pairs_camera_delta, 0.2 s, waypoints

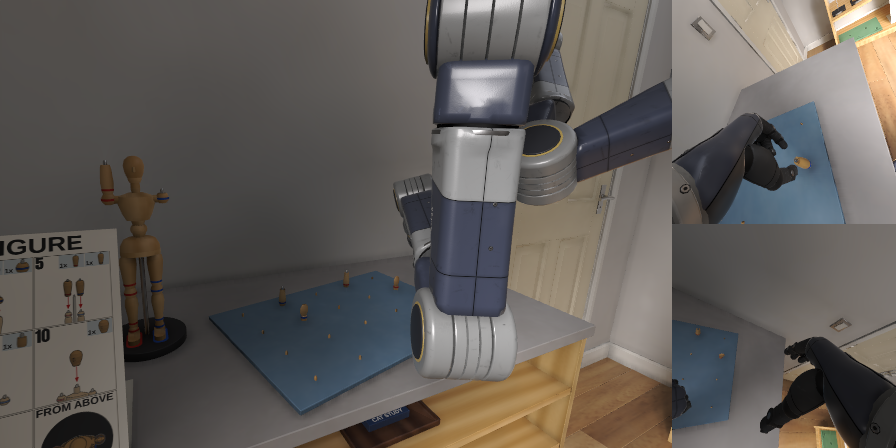R 322 -149 823, -4 97 22, -19 -22 96, 96, tips 15 -12 123, 21 106 124, 4 106 125, -13 107 122, -28 104 102. L 203 135 767, -4 97 22, -53 17 -83, 16, tips 15 -25 125, 15 -69 125, 7 -43 74, -10 -40 66, -21 -39 59. Base. Camera 394, 4 -97 -22

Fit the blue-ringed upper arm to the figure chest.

R: position x=+0 y=+0 z=+0 | L: position x=+0 y=+6 z=+2 grip=-1 thumb thumb_x=+0 thumb_y=+0 thumb_z=+0 index index_x=+1 index_y=+1 index_z=+0 middle middle_x=+0 middle_y=+0 middle_z=+0 ring ring_x=+0 ring_y=+0 ring_z=+0 little little_x=+0 little_y=+0 little_z=+0 | base forward=+0 left=+0 turn_left=+0.0
